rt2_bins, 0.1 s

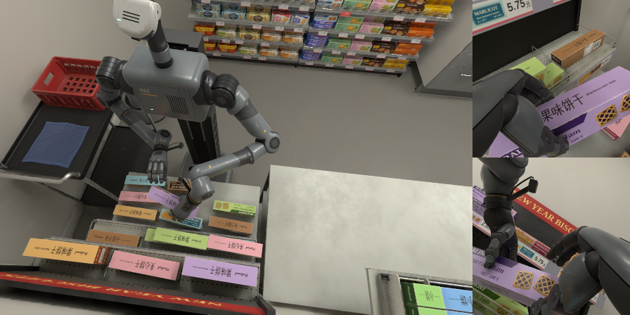R 357 -17 297, 87 21 -44, 43 9 90, 66, tips 17 5 124, 27 87 125, 6 87 125, -16 88 121. L 450 78 263, -29 -42 -86, -94 31 16, 46, tips 16 -13 124, 26 -77 125, 6 -76 125, -15 -75 120. Base. Camera 662 366 1254, -44 -7 -89, -18 98 1

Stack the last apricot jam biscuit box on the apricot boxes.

0 132 111 121 131 137 119 79 128 128 128 128 128 128 128 128 128 128 128 128 135 139 142 130 125 133 171 128 128 128 128 128 128 128 128 128 128 128 128 128 128 128
